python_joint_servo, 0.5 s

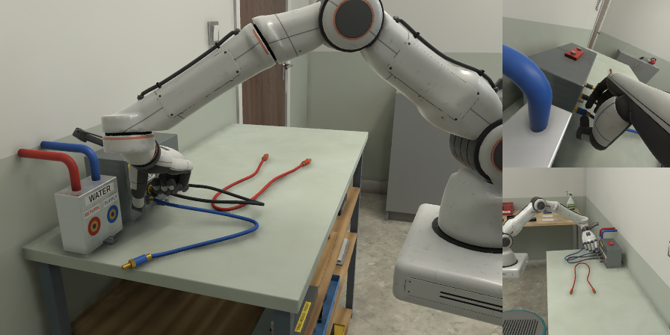R joints -30 45 76 -78 89 113, 734 168 42, 29 -14 -95, 11 -98 18, 9, tips 25 45 155, 25 89 157, 9 61 103, -14 57 92, -30 55 83. Torso joints 490. Base. Camera 81 892 442, 45 -83 -32, -88 -47 -2
arm.servo_j([-0.530, 0.792, 1.326, -1.357, 1.557, 1.979])
arm.gripper.move(0.009)
arm.move_thumb(0.025, 0.045, 0.155)
arm.move_index(0.025, 0.089, 0.157)
arm.move_middle(0.009, 0.061, 0.103)
arm.move_ring(-0.014, 0.057, 0.092)
arm.move_little(-0.030, 0.055, 0.083)
torso.move(0.490)
base.move(0.000, 0.000, 0.000)

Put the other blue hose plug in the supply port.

arm.servo_j([-0.560, 0.619, 1.528, -1.330, 1.384, 1.987])
arm.move_thumb(0.024, 0.045, 0.155)
arm.move_index(0.025, 0.088, 0.157)
arm.move_middle(0.009, 0.062, 0.105)
arm.move_ring(-0.014, 0.058, 0.093)
arm.move_little(-0.030, 0.055, 0.085)
